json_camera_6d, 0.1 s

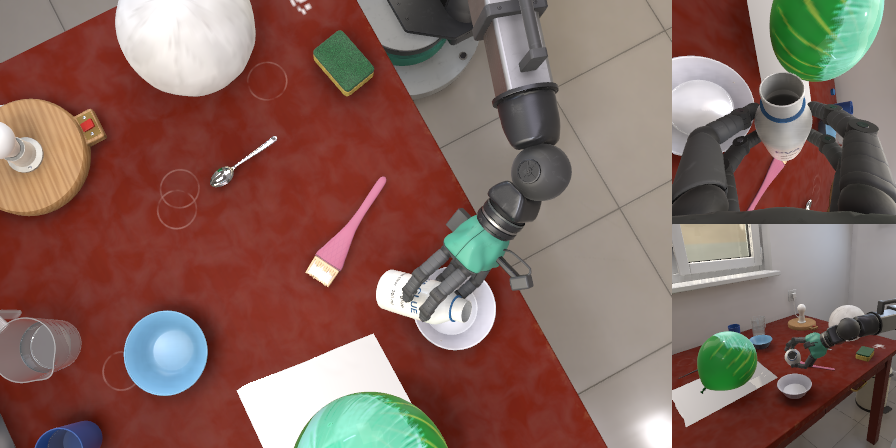R 138 111 920, -50 72 49, -63 9 -77, 49, tips 19 -33 146, 18 33 146, -18 33 146, -18 -34 146. Camera 1823, 0 -12 -99
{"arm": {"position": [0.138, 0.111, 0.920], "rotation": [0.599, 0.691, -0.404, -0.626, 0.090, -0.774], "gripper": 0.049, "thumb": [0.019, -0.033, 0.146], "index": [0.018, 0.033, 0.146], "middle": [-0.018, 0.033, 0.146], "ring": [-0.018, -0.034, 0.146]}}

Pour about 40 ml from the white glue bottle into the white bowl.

{"arm": {"position": [0.138, 0.111, 0.923], "rotation": [0.684, 0.673, -0.282, -0.538, 0.204, -0.818], "gripper": 0.035, "thumb": [0.019, -0.015, 0.142], "index": [0.018, 0.006, 0.139], "middle": [-0.018, 0.007, 0.139], "ring": [-0.018, -0.007, 0.139]}}
